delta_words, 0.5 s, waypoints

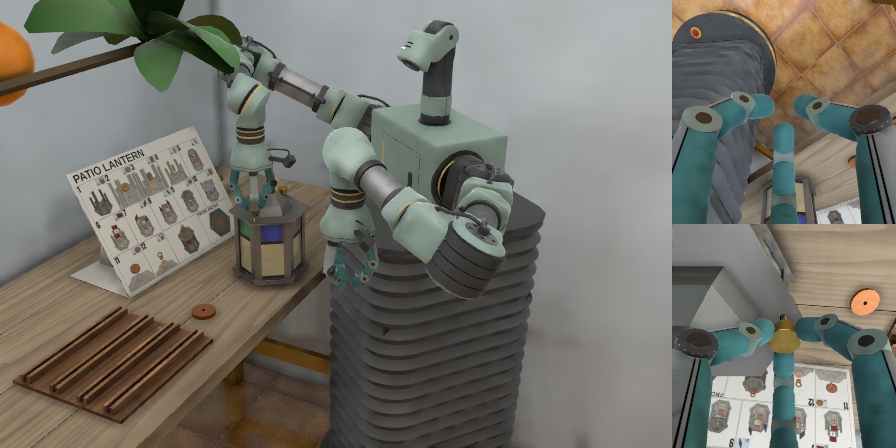R -174 652 1471, 0 100 0, -78 0 -63, 18, tips 0 -17 146, 16 9 146, -14 8 145. L 26 646 1134, 0 100 0, -63 0 -77, 19, tips 0 18 146, 15 -9 146, -14 -9 147. Base. Camera 854, 1 43 90, 100 -1 0

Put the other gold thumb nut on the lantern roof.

R down 11 tipaway 0 close 15t500512494i483489490m515492492 L right 0 open 1t500500500i500500500m500500500 B500500500
